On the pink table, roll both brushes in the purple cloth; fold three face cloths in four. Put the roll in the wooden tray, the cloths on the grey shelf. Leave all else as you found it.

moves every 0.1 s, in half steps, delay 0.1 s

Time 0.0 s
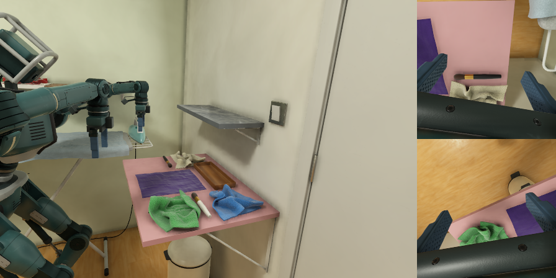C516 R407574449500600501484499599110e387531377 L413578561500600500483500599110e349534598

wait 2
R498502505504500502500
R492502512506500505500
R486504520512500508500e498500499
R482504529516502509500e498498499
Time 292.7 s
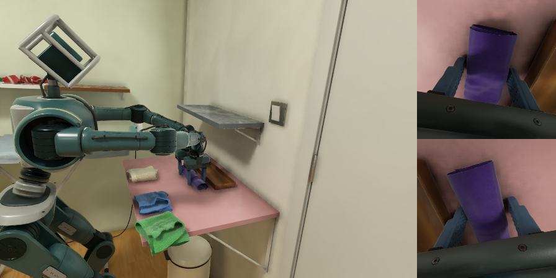C516 R491625504504600502408505460061e465557433 L479626532504600502592496540062e409558561

hold
R500500500500500500496 L500500500500500500495
hold
R500500500500500500495 L500500500500500500495
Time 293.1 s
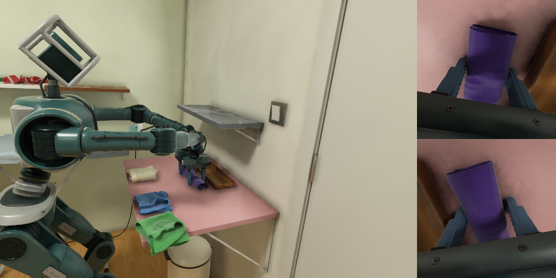C516 R491625504504600502408505460057e465557433 L479626532504600502592496540057e409558561

R498500499
R498500499500500500494 L498500499500500500494
hold
R500500500500500500497 L500500500500500500497
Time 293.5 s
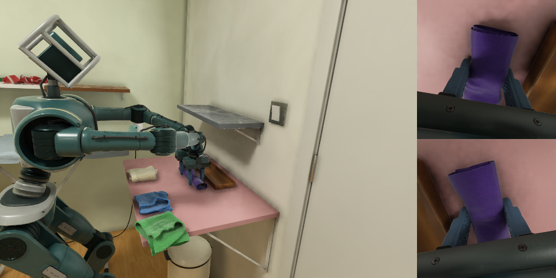C516 R491625504504600502408505460046e465557433 L479626532504600502592496540046e409558561

hold
hold
L500502500500500500496
R498504499499500502494 L500502500500500500504
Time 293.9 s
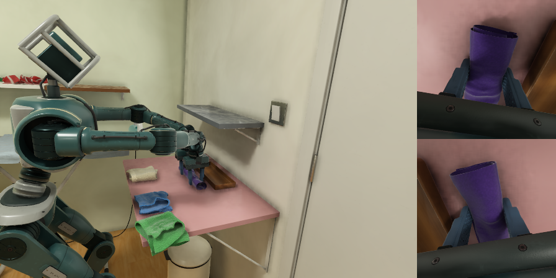C516 R491625504504600502408505460043e465557433 L479626532504600502592496540045e409558561

L500502500500500500504
R500500500500500500497 L498500499500500500507
hold
hold
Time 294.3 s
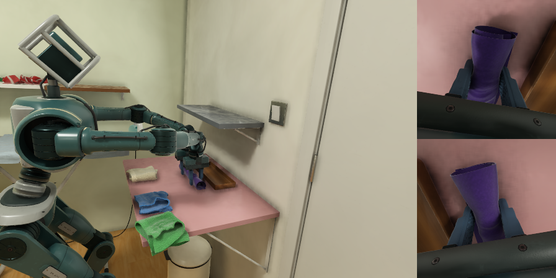C516 R491625504504600502408504460035e465557433 L478626532504600502592495540037e409558561

hold
R500500500500500500494 L502500501500500500494
hold
L500502500500500500497
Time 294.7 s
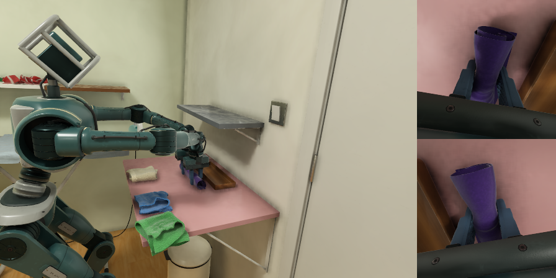C516 R491625504504600502408504460029e465557433 L479626532504600502592495540031e409558561

hold
hold
hold
hold
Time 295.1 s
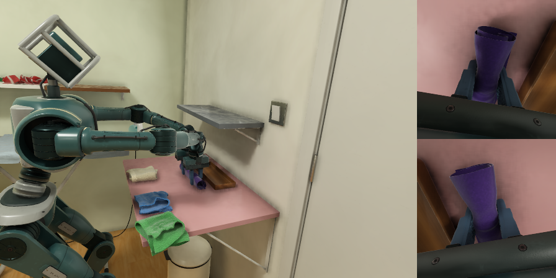C516 R491625504504600502408504460029e465557433 L479626532504600502591495540028e409558561

hold
L500500500500500500503
hold
L500500500500500500497
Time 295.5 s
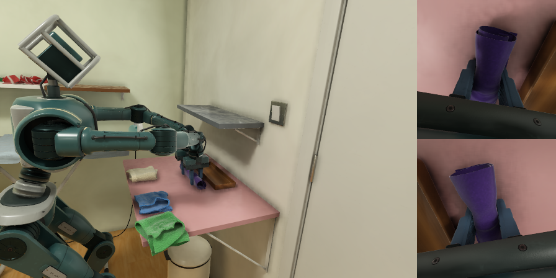C516 R491625504504600502408504460029e465557433 L479626532504600502591495540031e409558561

hold
hold
hold
hold
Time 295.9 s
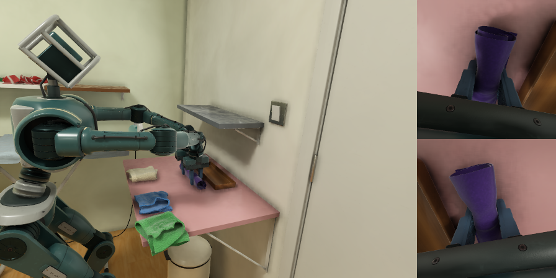C516 R491625504504600502408504460029e465557433 L479626532504600502591495540028e409558561

R500500500500500500496 L500500500500500500497
hold
R500500500500500500496
hold
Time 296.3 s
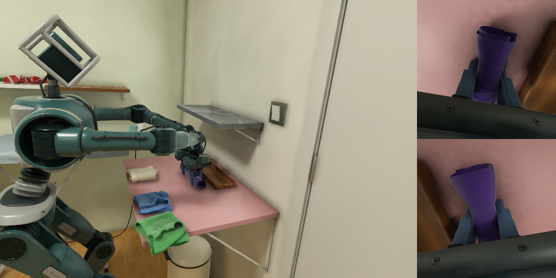C516 R491625504504600502408504460027e465557433 L479626532504600502591495540027e409558561

R500500500500500500496 L500500500500500500496
hold
R500500500500500500505 L500500500500500500505
hold
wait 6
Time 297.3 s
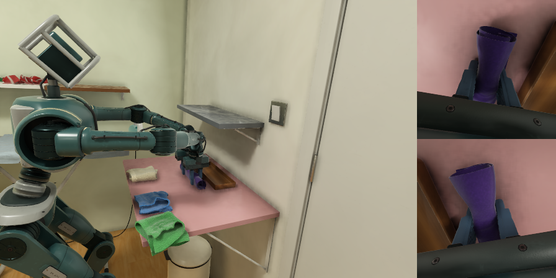C516 R491625504504600502408504460027e465557433 L479626532504600502591495540026e409558561

R500494500502500495500 L500492500502500495500
R500486500505500489500 L502484501505500489500
R500476500508500482500 L504474502507500484500
R502470501510500478500 L504470502510500478500
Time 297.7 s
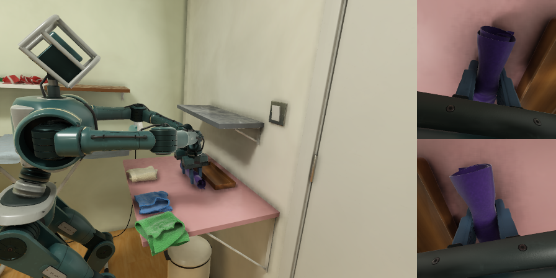C516 R491622504512599505409513461027e466554429 L479623532512599505591487540026e407556564

R502468501511498476500 L504468502512500474500
R501468503512498474500 L507466503512500474500
R501470503512500474500 L507468503509500475500
R503470503511500476500e499472482 L507470503509500475500
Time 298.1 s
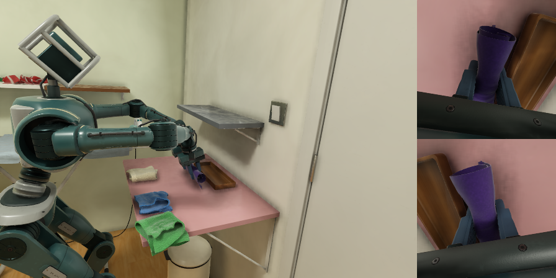C516 R492615504530594513413533463027e466549424 L480616532530595513587468538026e404551568

R505470504511498476500 L506470505512500474500
R505472504509498475500 L508470506512500474500
R509474504510498474500 L513472506512500474500
R512474508511498476500 L516474507511500476500
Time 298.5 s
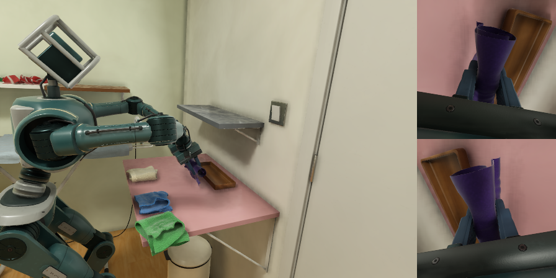C516 R493609505548586521422552466027e466544421 L482610534547586521579448534026e401548571

R512480508508498482500 L516480507508500482500
R508486506507500485500 L512486508507500485500e497490501
R505494502 L506492505
R502498501499498497500
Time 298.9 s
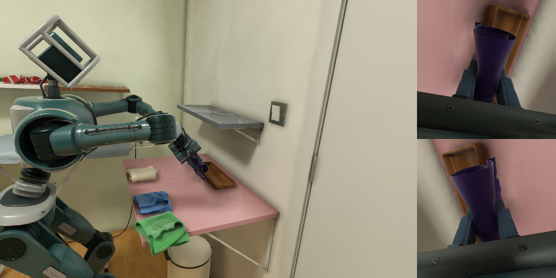C516 R495606506556579525427562469027e466544420 L484607535556579524573439531026e400547571

hold
hold
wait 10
R505496502501500498500 L507496503501500498500
R515492505 L515490507502498496500
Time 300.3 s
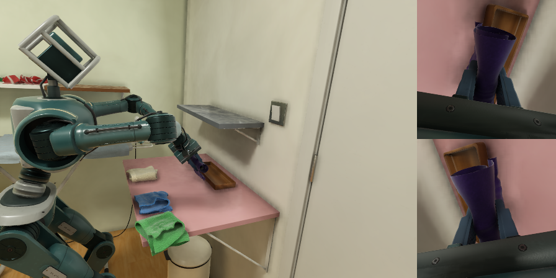C516 R495606506556579525428562469027e466544420 L484607535556579524573439531026e400547571

R525488509500498496500 L524486511500498496500
R529486513501498494500 L529486513501500494500
R531490514502500495500 L533490515502500495500
R533494515502500495500e499498513 L534492513502500495500
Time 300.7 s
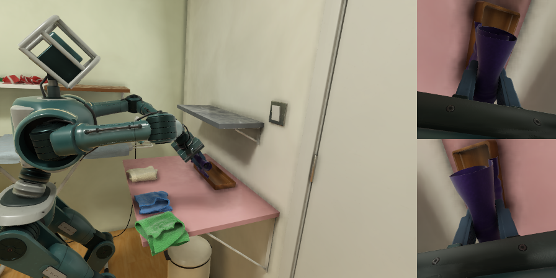C516 R501603509559577526430564469027e466544422 L490604537559577526570436531026e401547570

R535498514501498494500e498498514 L535496514502500495500
R535498516501498494500 L535498516502500495500
R535502516 L535502516502500495500
R535504516502500495500 L535502514
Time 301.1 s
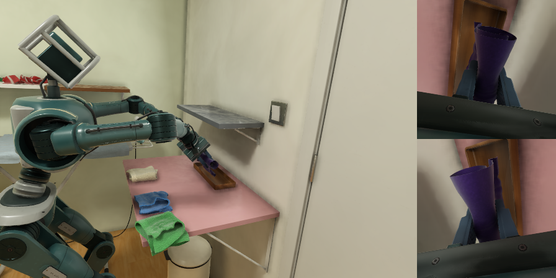C516 R508603512561574527432567470027e466545425 L497604541561574527568433529026e404548567

R535504516 L535504516500498496500
R533504515502498496500 L533504515
R533508515 L533508515
R533514515497500501500 L535512514499500502500
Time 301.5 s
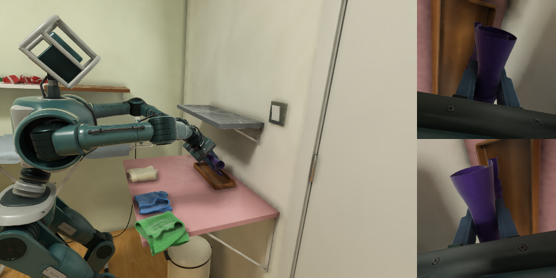C516 R516604515563573528433569471027e465548429 L505605544563573528566431529026e406551564

R529518513497500503500 L531518514498500504500
R524522511498498504500 L526522512498500504500
R516530507496498509500 L516528507496500509500
R509536504493500516500 L507534503493500516500e518514475
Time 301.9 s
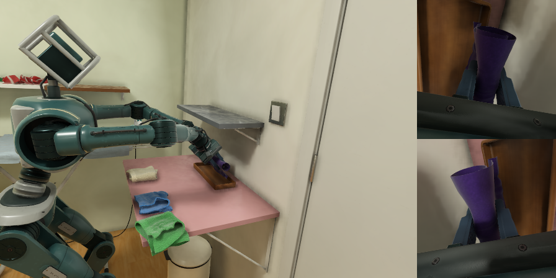C516 R522608518561575527431566470027e464552434 L511609547561575527569434530026e410555559

R498538499488500521500 L498536499491500520500
R490536493487500523500 L491534496489500524500
R481534489488500526500 L480534491488500527500
R474530488488500527500 L474530488488500527500
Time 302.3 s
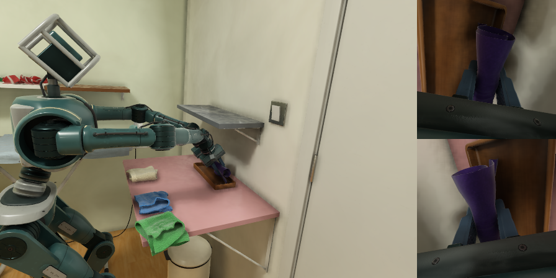C516 R521616517548586520421552466027e463556440 L510617546547586520579448534026e413558554

R471526487487498529500 L472526489488498527500
R473524488488498527500 L472524489488498527500
R478518490490500522500 L478518490492500523500
R484512493491500516500 L485510493494500517500
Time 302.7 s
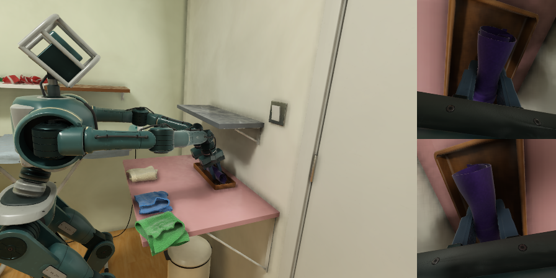C516 R516621515531594514414534463026e461559443 L505622544531594513586466538026e415560550

R491504496 L493504497
R496500498499498502500
hold
hold
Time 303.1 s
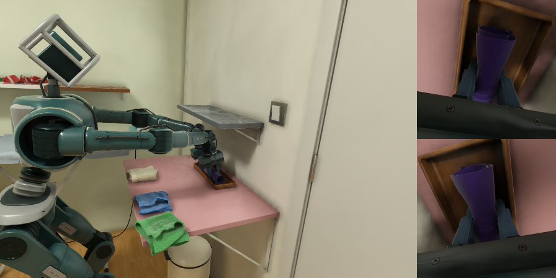C516 R514622514524597510411526462026e460560446 L503624543524597511589474538026e416561547

hold
R500502500498500504500 L500500500497500503500
R498502499498500505500 L500502500496500505500
R498504499498498505500 L500504500498500505500
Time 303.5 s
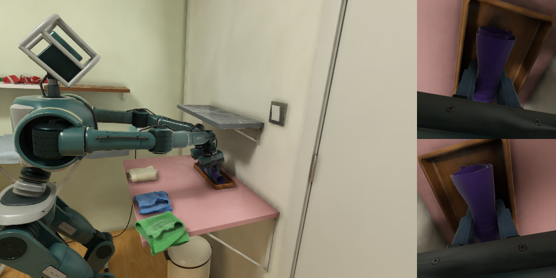C516 R514623514522597510411524462026e459560448 L503623543523597509589476539026e416562546

R498504499498498505500 L498504499498498505500
L498502499498498504500
hold
hold
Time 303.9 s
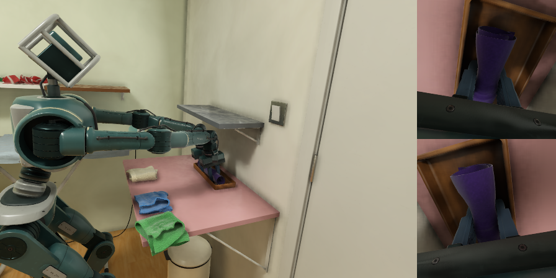C516 R514623514519598509410521461026e458561450 L502624543519598508589479539026e417562543

hold
hold
R502500501500500500510 L504500502499500502510
R504498502 L505500502
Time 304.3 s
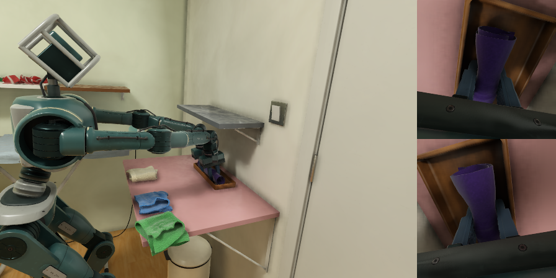C516 R514623514519598509410521461027e458561450 L503624543519598508589479539026e418562542

R505498502 L504500500500500500500
R505498502500500500505 L504500502500500500506
R504500502 L504500502
R504498502500500500505 L504500500500500500505
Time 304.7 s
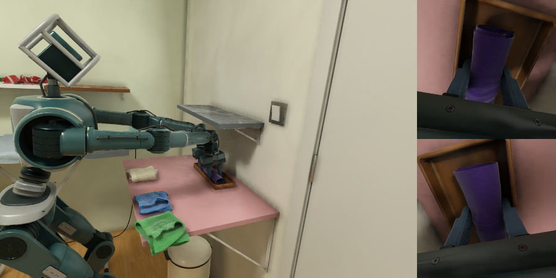C516 R515623515519598509410521461041e457561452 L504624543519598508590480539042e419563538

R505498502 L504500502
L504500502
R502500501
hold
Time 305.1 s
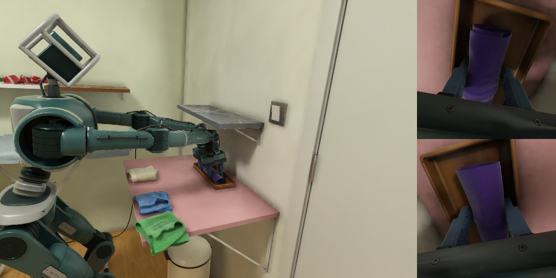C516 R515623515519598509410521461046e456561454 L504624544519598508590479539047e419563535

hold
R502494501501500494500 L504492502505500494500
R502486501504500486500 L502484501506500487500
R500478500509500480500 L497478501509500480500
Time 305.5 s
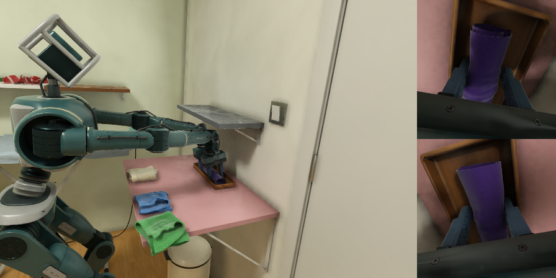C516 R516622515522597509411524461046e458560450 L505623544522597510589476539047e417561543

R496474498511500476500e533464432 L496472500512500474500e469470583
R495470498512500474500 L496470498512500473500e473466565
R495470498512498473500 L495468496510500474500
R490470498513498477500 L492470494509502475500
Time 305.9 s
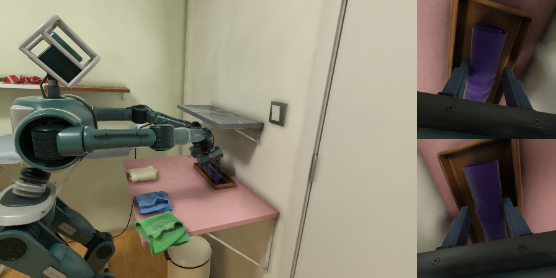C516 R515616515540590516417543464046e464553436 L504617544539590518583457536047e411555557

R486472496511500481500 L488472492510502478500
R479474493507500484500 L481474489507500484500
R474476490507500485500 L476474489504500486500
R473478488505500489500 L472478489505500489500
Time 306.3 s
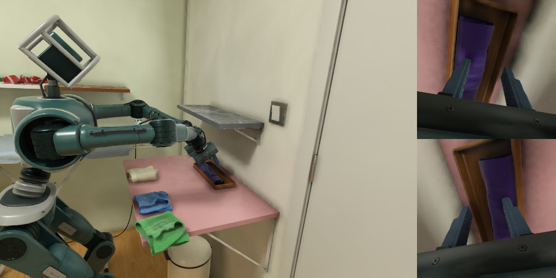C516 R511610513553582523425557467046e465548429 L501611542552582523575443533047e406551565

R473482488504500491500 L471482487504500491500
R471484487 L469486486502500495500
R469488486502500496500 L469486486502500496500
R468488488502500496500e498482484 L469486486502500496500e488482512
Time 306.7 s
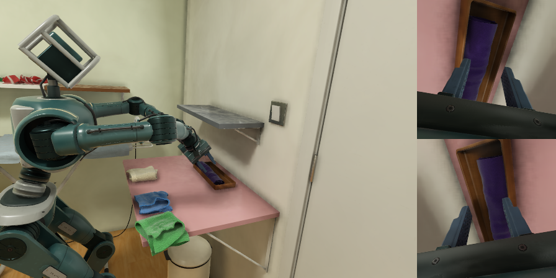C516 R505606510557578525428563469046e466545424 L494607539557578525571437531047e403548569

R467490485 L469490486502500496500
R467490485501500498500 L466492487
R467492485502500496500 L467492485501500498500
R465492484502500496500 L465492484502500496500
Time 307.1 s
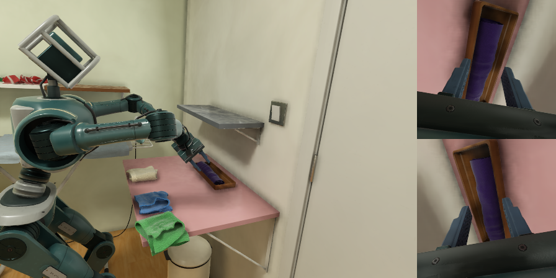C516 R498604507559576526430565470046e466542420 L487605536559576526570435531047e400545571

R465496486502500496500 L465494484502500496500
R472496489 L473496488
R480498491 L482500492501500498500
L490500498
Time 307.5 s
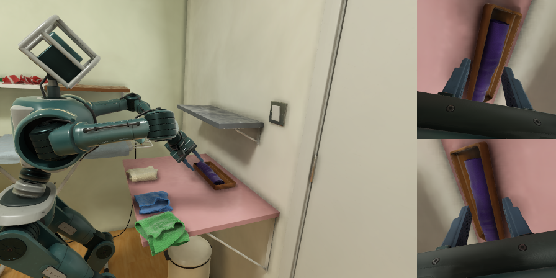C516 R491603504561574527432567471046e466541418 L480604533561575526568433530047e398545573

R498500499
L500500500
hold
R496502500500500500503 L498500499499500502497
R483502499498500504500 L485502500498500505500
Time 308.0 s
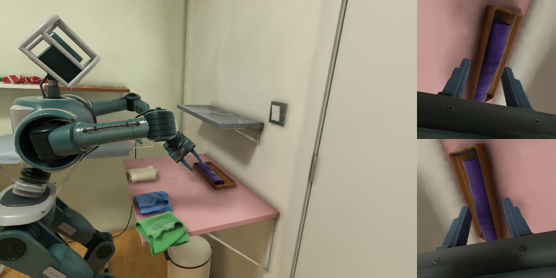C516 R490603504561574527432567471046e466541418 L479604533561574527568433530047e398545573

R465502500495500511500 L471502502496500509497
R444502499493500516500e497486512 L454502505494500513497e479488517
R429506497490500522500e495486515 L440504506492500518497e472486523
R422506498489500524500e496492518 L434506505493500521497
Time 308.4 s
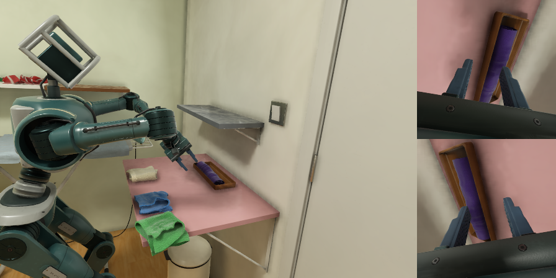C516 R481603504554581524426559468049e465539420 L472604534555580524573440532040e394543577

R421508500488500526504e497496521 L434506505492500523497
R423508500489500524500 L436506506490500522497
R423510500489500524504 L438508507490500522497
R418514502490500526500 L436514506488500521497
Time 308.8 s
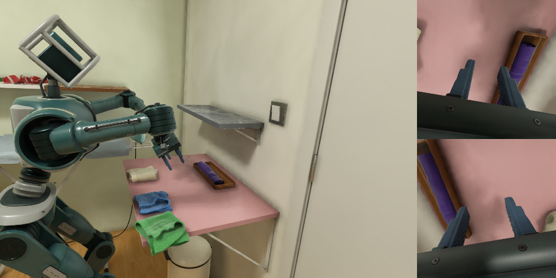C516 R464605503539591517417542464054e464539425 L457606535542589518582455536034e387542582

R414516505492500527500 L434518505486500522497
R411520508494498528500e496512529 L432526505486502522497
R408526509494498528500 L430534504486502522497
R417530509494500528500 L435540504485502524497e468514518
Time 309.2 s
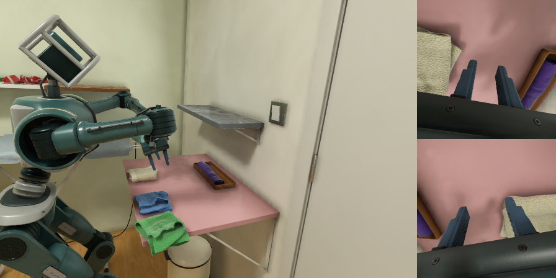C516 R448608504522597512411525461054e464541430 L445609536529595510587470538029e381544586

R431530506494500528500 L448540503486502522497
R456530504496498524500 L467536500487500518497
R477528503497498516500 L482532501491500516497
R491526500499500508500 L494528499494500508497
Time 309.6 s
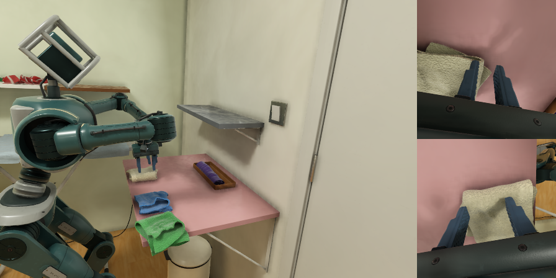C516 R433615506501600507408504460054e464549435 L433618536512599498591490540022e375548589

R498524499 L496526498498500504497
R500524500499500502500 L498524499499500502497
R500524500499500502500 L500522500499500502497
R501520498 L500516500499500502497
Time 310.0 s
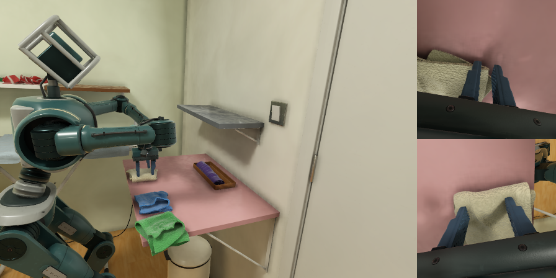C516 R432621506498600506408501460054e464552435 L432624536509600496591494540016e376551589

R500514500 L500512500499500502497
R500510500 L500508500499500502497
L500506500499500502497
L500506500500500500497
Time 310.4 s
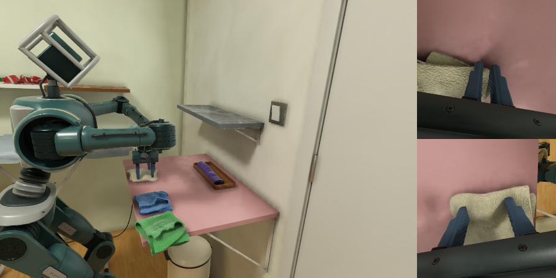C516 R432623506498600507408501460054e464553435 L432625536508600495591495540011e376552589

hold
L500506500502500501497
hold
hold
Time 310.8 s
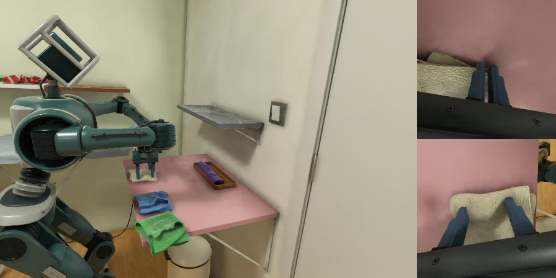C516 R432623506498600507408501460054e464553435 L432625536508600496591495540004e376552589

hold
L500506500500500500497
hold
hold
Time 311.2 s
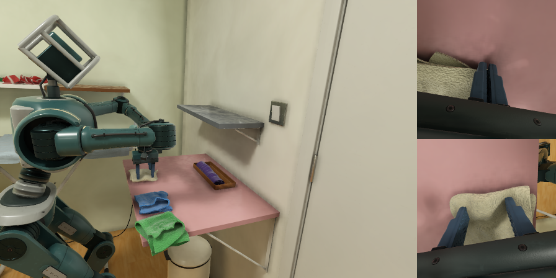C516 R432623506498600507408501460054e464553435 L432625536508600496591495540003e376552589

L504506502
L507506503
L511506505500500500507
L513504506
L515504505
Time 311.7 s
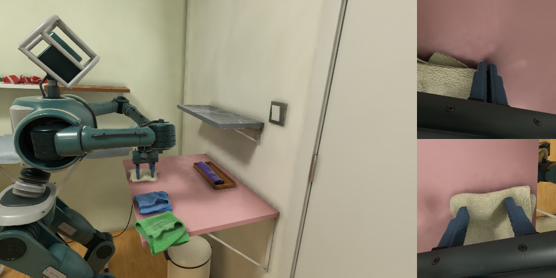C516 R432623506498600507408501460054e464553435 L434625536508600495591495540003e377552589

L515504505
L515504505
L515504507
L513504506
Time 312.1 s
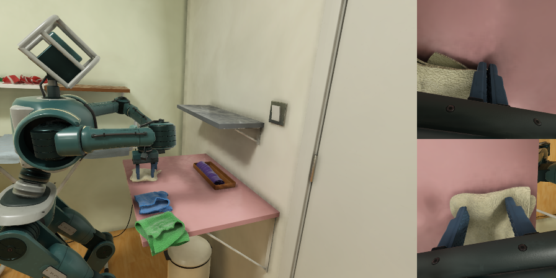C516 R432623506498600507408501460054e464553435 L436625537508600495591495540003e378552588

L509504504
L505504502
hold
hold
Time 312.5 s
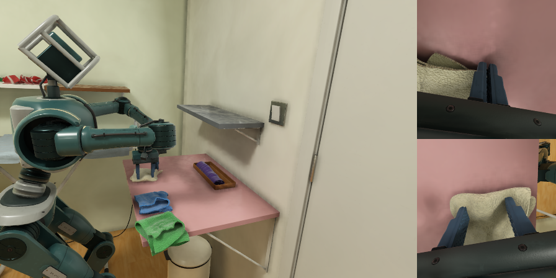C516 R432623506498600507408501460054e464553435 L438625537508600495591495540003e379552588

L503502503502500501510
L503500503502500501511
L504498502
L502492501501502498503
R500504500501500503500 L501488498504514502500
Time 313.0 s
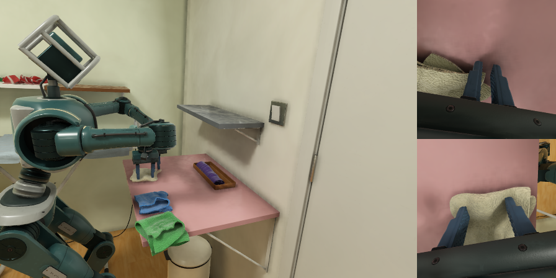C516 R432623506498600507408501460054e464553435 L438625538507600496592495540017e379552588

R500504500505500504500 L502488496505524504504
R500504500507500503500 L503486493505530504500
R500504500507500503500 L503486493506532505503e518484489
R500504500507500503500 L504490491506532505500e522482486
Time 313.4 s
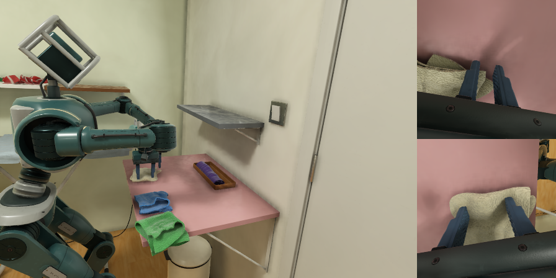C516 R432622506496599510408500460054e465554433 L438622537504600498597496522024e382550586

R500504500507500503500 L504494491505532504500
R500504500507500503500 L503496493503532503500
R500504500507500503500 L505498494502530501503
R500504500505500502500 L505500494500532500500
